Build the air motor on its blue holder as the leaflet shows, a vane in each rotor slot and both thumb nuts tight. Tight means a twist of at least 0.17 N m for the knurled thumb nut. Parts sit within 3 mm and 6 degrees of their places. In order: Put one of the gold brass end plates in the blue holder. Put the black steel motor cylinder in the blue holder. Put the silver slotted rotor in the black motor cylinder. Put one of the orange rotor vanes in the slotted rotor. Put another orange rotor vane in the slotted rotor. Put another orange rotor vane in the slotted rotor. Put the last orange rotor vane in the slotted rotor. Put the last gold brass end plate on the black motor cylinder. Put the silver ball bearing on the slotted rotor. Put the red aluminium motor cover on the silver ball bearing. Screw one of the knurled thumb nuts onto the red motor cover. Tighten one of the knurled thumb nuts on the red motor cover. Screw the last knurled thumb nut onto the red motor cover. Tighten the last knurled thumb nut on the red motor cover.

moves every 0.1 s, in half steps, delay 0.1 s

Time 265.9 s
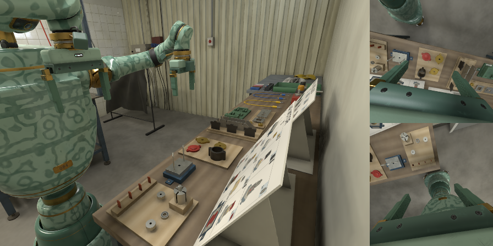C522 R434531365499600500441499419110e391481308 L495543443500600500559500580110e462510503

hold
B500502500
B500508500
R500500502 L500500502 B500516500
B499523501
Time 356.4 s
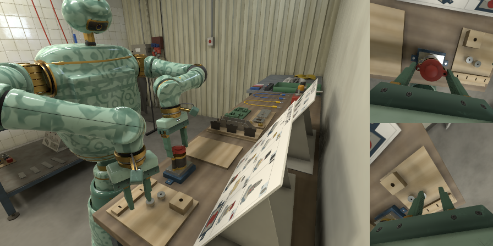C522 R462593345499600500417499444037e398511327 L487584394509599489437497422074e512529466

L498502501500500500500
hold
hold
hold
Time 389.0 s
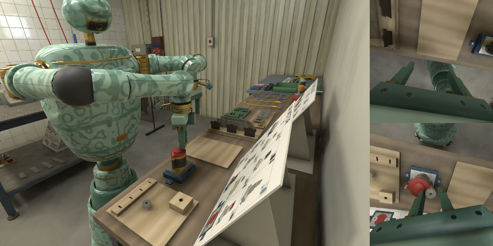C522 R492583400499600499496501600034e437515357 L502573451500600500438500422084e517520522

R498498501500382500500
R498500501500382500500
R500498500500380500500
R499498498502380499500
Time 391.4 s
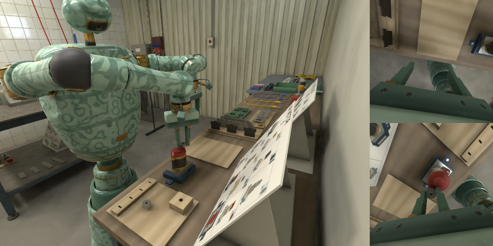C522 R492583400499600500401499486023e437508358 L502573451500600500438500422084e517520522

R501500504500620500500e498522494
R500500503500620500500
R500500503502620499500
R500500503502618499500
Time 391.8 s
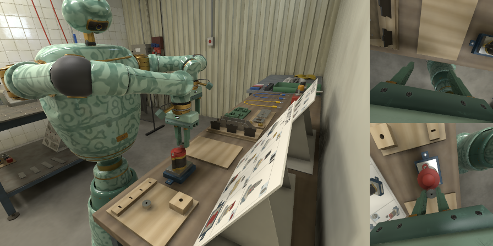C522 R492583400499600499434500575023e437512357 L502573451500600500438500422084e517520522

R500500503500618500500
R500500503500618500500
R500500503500620500500
R500500503500620500500
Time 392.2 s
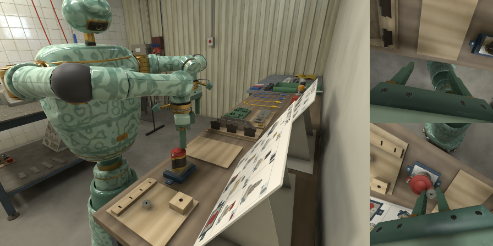C522 R492583400499600500503500600023e436515356 L502573451500600500438500422084e517520522

R500500503500620500500
R500500503500618500500
R500500503500618500500
R500500503498616501500e497530500
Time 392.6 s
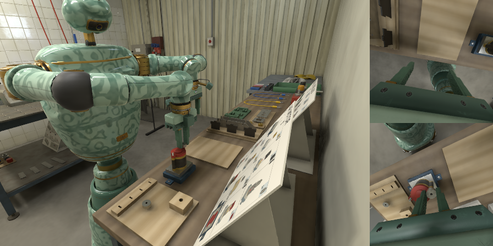C522 R492583400499600500578501562023e436519356 L502573451500600500438500422084e517520522

R500500503498598501500
R500500503500574500500
R500500503500554500500
R500500503500540500500
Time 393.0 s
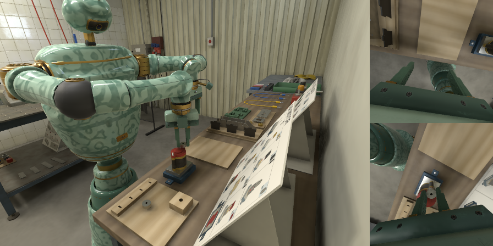C522 R492583400499600499600501502023e436523356 L502573451500600500438500422084e517520522

R500500503500526500500
R500500503500518500500
R500500503502514499500
R500500503502510499500
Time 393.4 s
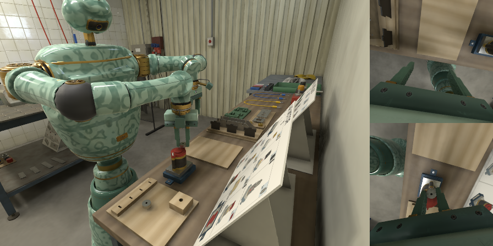C522 R492583400499600499599501485023e436525356 L502573451500600500438500422084e517520522

hold
hold
R500500503500516500500
R500500503500528500500
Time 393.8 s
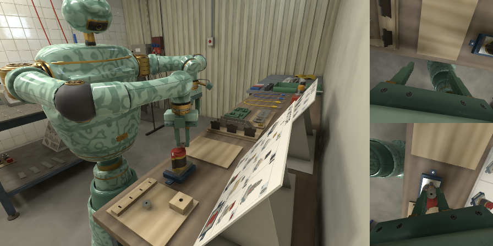C522 R492583400499600499598501482023e436525356 L502573451500600500438500422084e517520522

R500500503500532500500
R500500503500530500500
R500500503500524500500
R500500503500516500500
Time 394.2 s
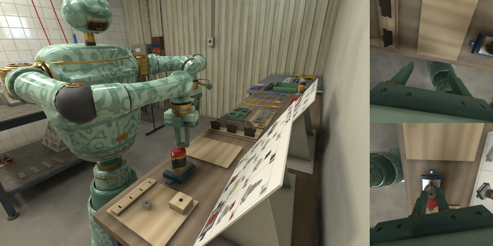C522 R492583400499600499592501461023e436526356 L502573451500600500438500422084e517520522

R500500503500510500500
hold
hold
R500500503502502499510
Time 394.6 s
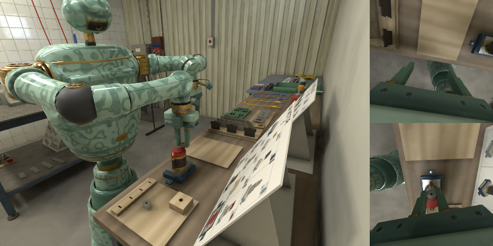C522 R492583400499600499591501458023e436526356 L502573451500600500438500422084e517520522

hold
hold
hold
hold
hold
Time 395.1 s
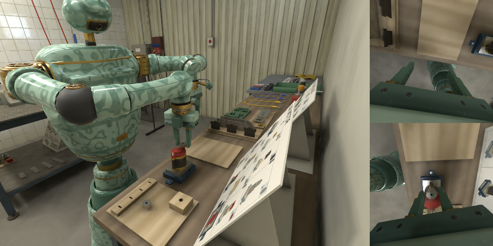C522 R492583400499600500591501458033e436527356 L502573451500600500438500422084e517520522

R499482498500498500500
R495468493500492500503
R491470477500474500500
R485480459500456500500
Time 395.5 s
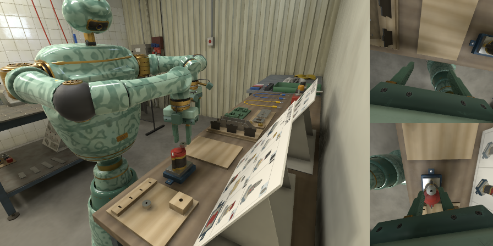C522 R491579399499600500593501462036e435525355 L502573451500600500438500422084e517520522

R482488447500442500500
R478494442498434501500
R478498442498426501500
R478502442500420500500
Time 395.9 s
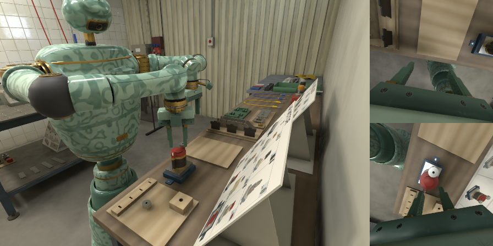C522 R487577387499600499600501507036e430520348 L502573451500600500438500422084e517520522

R478504442500414500500
R478506442500408500500
R479506444500404500500
R479508444500400500500
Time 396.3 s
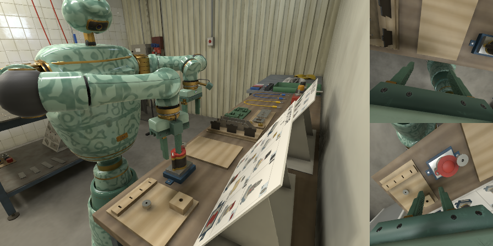C522 R483578375499600500575501566036e422516340 L502573451500600500438500422084e517520522

R480510441500396500500
R478512442498394501500
R479514444498394501500
R480516445500392500500
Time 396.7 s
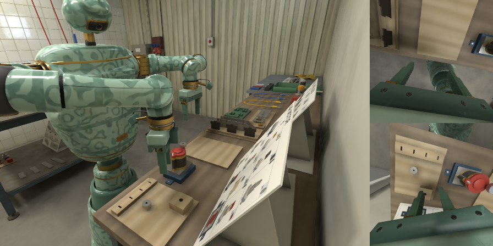C522 R478581362499600499506501600036e414513335 L502573451500600500438500422084e517520522

R480518445500394500500
R480520445500396500500
R479522446500396500500
R480526448500398500500
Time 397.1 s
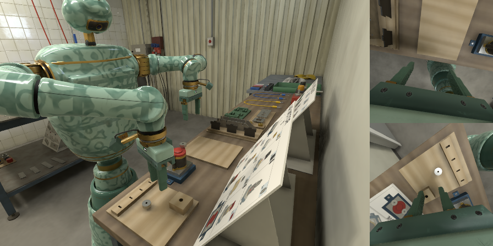C522 R474585350499600500434500575036e408511332 L502573451500600500438500422084e517520522

R482530451500402500500
R484534457500406500500
R486536463500412500500
R490534473500418500500
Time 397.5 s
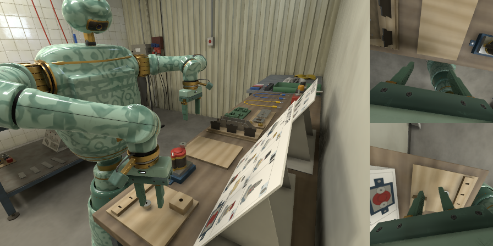C522 R470593339499600500400499505036e403513329 L502573451500600500438500422084e517520522

R493530483498426501500
R496526491500432500500
R498522497500442500500
R499514498500452500500
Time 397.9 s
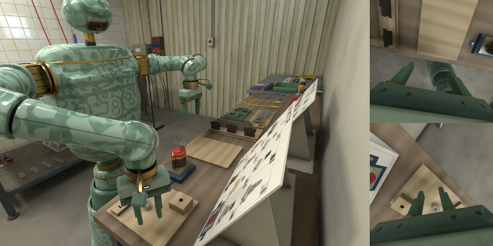C522 R469599337499600501409499459036e404515329 L502573451500600500438500422084e517520522

R500506500500472500500
hold
hold
hold
R493488517499500498500
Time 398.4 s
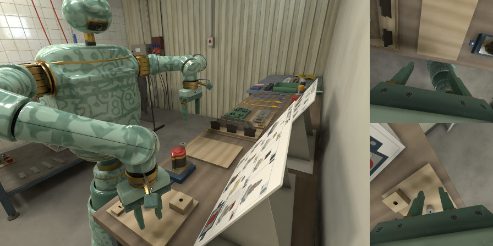C522 R469600337499600501417499444036e404516330 L502573451500600500438500422084e517520522

R487478537
R479482560
R475496572
R480508561
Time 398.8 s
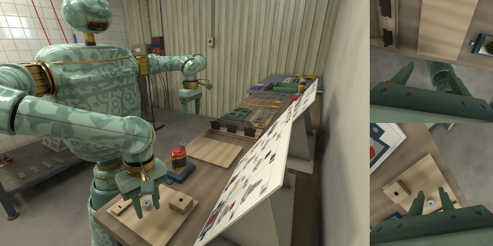C522 R467597344500600500417500444036e402514329 L502573451500600500438500422084e517520522

R486514539498500501500
R494510519
hold
hold
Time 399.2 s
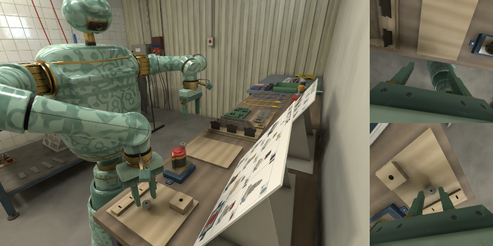C522 R464600353499600499417498444036e403514329 L502573451500600500438500422084e517520522

hold
R498512501
R498524501
R499522498
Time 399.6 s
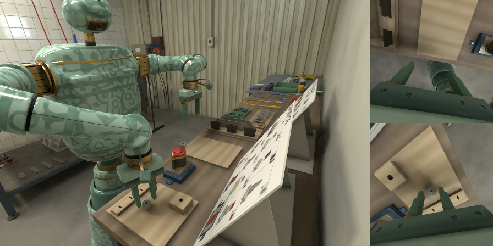C522 R464601353499600499417499444036e404515329 L502573451500600500438500422084e517520522

R499512498
R500506500502500499500
hold
hold
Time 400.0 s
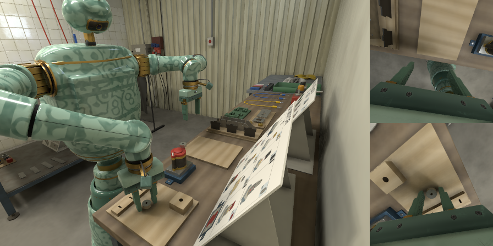C522 R464604353499600500417499444036e404517330 L502573451500600500438500422084e517520522

R498498501500500500478
hold
hold
hold
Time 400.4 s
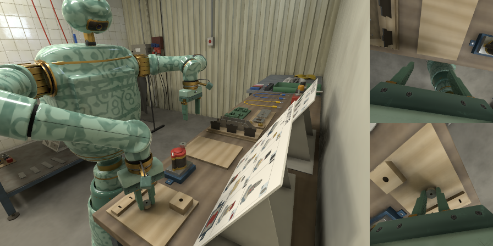C522 R464604353499600500417499444024e404517330 L502573451500600500438500422084e517520522

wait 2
R500480503500488500500
R503456508500476500500
R512432523500468500500
R520418542500462500500
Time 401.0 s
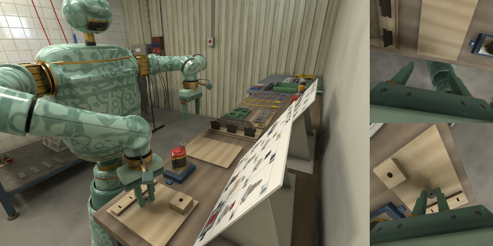C522 R464600354500600500422499437024e404514329 L502573451500600500438500422084e517520522

R533420560498456501500
R541432574498452501500
R545446583501452502500
R547458587503452500500
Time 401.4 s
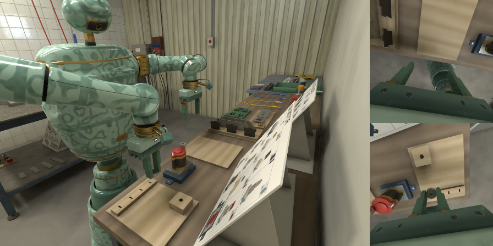C522 R471584366499600499446499416024e411504335 L502573451500600500438500422084e517520522

R545472583502454499500
R541486574500460500500
R528500553500466500500
R517508530502472499500
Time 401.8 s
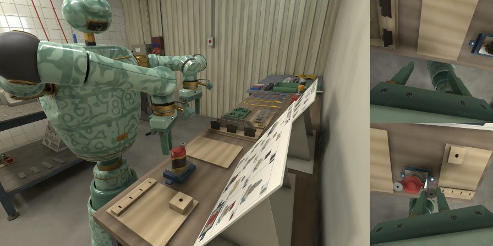C522 R481577383499600499477499403024e424501345 L502573451500600500438500422084e517520522

R507508513502484499500
hold
hold
hold
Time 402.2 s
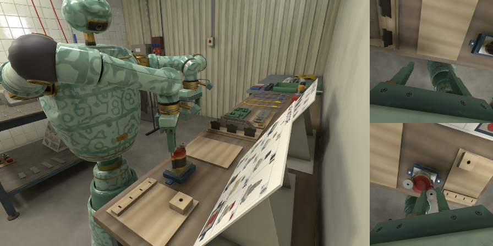C522 R483579387499600500490500400024e427502348 L502573451500600500438500422084e517520522

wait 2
R498502501
R498506501
R498508501
R500508500
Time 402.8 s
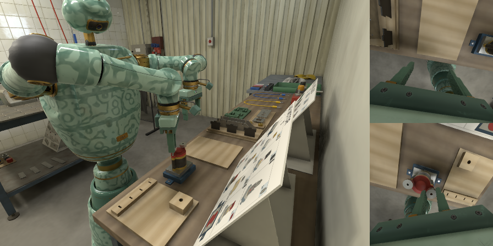C522 R483580387499600500490500400024e427502348 L502573451500600500438500422084e517520522

R500508500
R498508501
R498508501
R498508501
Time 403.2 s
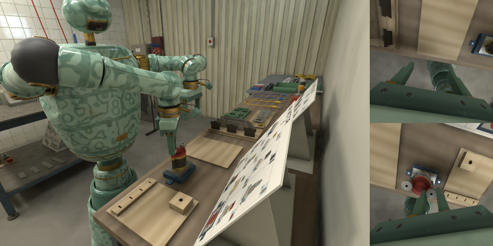C522 R483581387499600500490500401024e428503348 L502573451500600500438500422084e517520522

hold
hold
R498502501500550500500
R498502501500600500500
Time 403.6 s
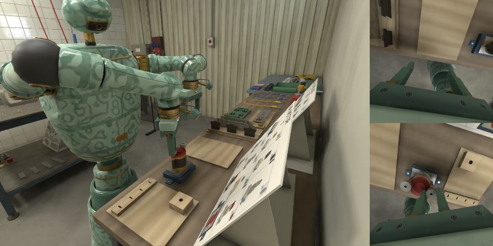C522 R483582387499600499490499401024e428504348 L502573451500600500438500422084e517520522

R498502501500618500500
R500502500500620500500
R500502500500622500500
R500502500499622498500
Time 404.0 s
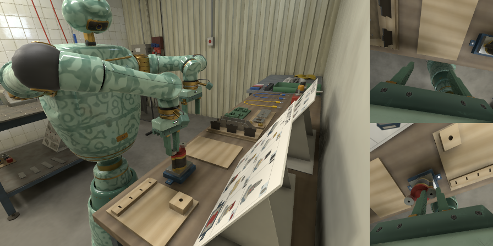C522 R483582387499600499422499438024e428506347 L502573451500600500438500422084e517520522

R498502501500620500500
R498502501500620500500
R498502501500622500500e498524494
R498502501500620500500
